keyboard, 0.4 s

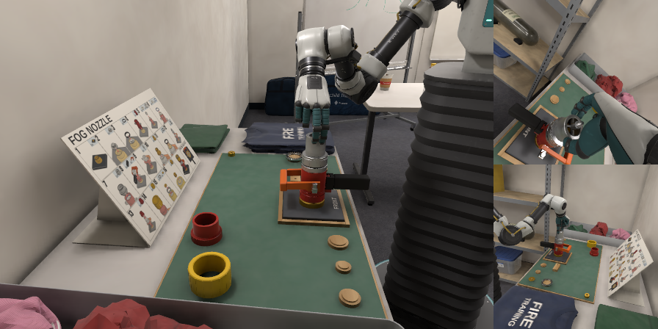R 163 273 760, -1 100 0, -8 0 -100, 44, tips 16 17 124, 24 75 125, 6 76 124, -10 40 66, -21 39 59. Base. Camera 490, -1 42 91, 100 2 0

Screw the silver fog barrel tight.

> a1 s1 e17 x3 thumb 0 5 -1 index 0 -1 0 middle 0 -5 0 ring 0 0 -1 little 0 0 -1
